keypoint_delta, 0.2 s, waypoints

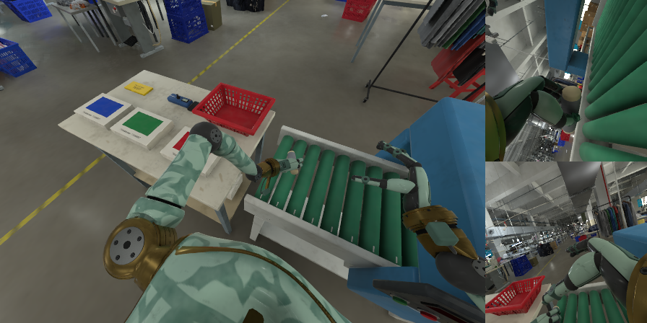R 275 297 192, -61 29 74, 68 -29 68, 81, tips 13 -10 103, 18 89 104, 3 90 105. L 197 542 339, 44 73 52, -85 52 -1, 24, tips 13 -19 104, 18 -55 105, 3 -56 105. Camera 1436, 0 84 55, 100 0 0

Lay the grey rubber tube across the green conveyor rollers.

R500500500500500500500500500 L522510499506491506483512498t502477493i499513495m500508497
